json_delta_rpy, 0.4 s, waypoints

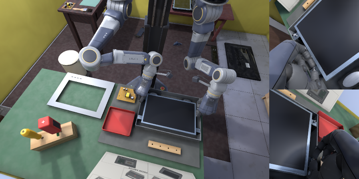R 403 -60 888, 6 -3 -100, 91 -41 7, 0, tips 17 35 106, 19 54 108, 7 44 66, -10 41 60, -21 40 54. L 447 244 886, -18 5 -98, -95 25 18, 1, tips 18 -35 105, 19 -58 109, 7 -45 66, -10 -42 59, -22 -40 53. Base. Camera 760 -86 1576, -52 -3 -86, -8 100 1

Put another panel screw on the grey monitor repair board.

{"right": {"position": {"x": -0.2, "y": -0.2, "z": 6.3}, "rotation": {"roll": 0.0, "pitch": -0.1, "yaw": 0.0}, "thumb": {"thumb_x": 0.2, "thumb_y": 2.8, "thumb_z": -1.1}, "index": {"index_x": 0.2, "index_y": -2.7, "index_z": -1.3}, "middle": {"middle_x": -0.1, "middle_y": 0.0, "middle_z": -0.1}, "ring": {"ring_x": -0.1, "ring_y": 0.2, "ring_z": -0.3}, "little": {"little_x": 0.9, "little_y": 0.0, "little_z": 0.8}}, "left": {"position": {"x": -1.0, "y": 0.8, "z": 5.4}, "grip": 0.00, "thumb": {"thumb_x": 0.1, "thumb_y": -1.4, "thumb_z": -0.6}, "index": {"index_x": 0.0, "index_y": 4.9, "index_z": -2.8}, "middle": {"middle_x": 0.0, "middle_y": 0.0, "middle_z": -0.1}, "ring": {"ring_x": 0.0, "ring_y": -0.1, "ring_z": -0.2}, "little": {"little_x": 0.2, "little_y": 0.0, "little_z": 0.0}}, "base": {"forward": 0.1, "left": -0.2, "turn_left": 0.0}}
